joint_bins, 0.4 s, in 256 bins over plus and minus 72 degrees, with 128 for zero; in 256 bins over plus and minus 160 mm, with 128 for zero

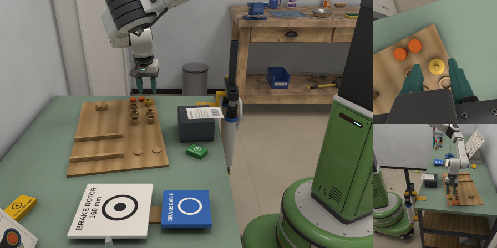R joints 21 69 111 76 -77 -53 17, 509 -482 75, -12 -21 -97, -87 49 0, 41. Torso joints 597. Base. Camera 840 590 558, -36 -79 -49, -91 42 0

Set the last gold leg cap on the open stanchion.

130 122 128 119 130 131 133 112 128 128 128 128
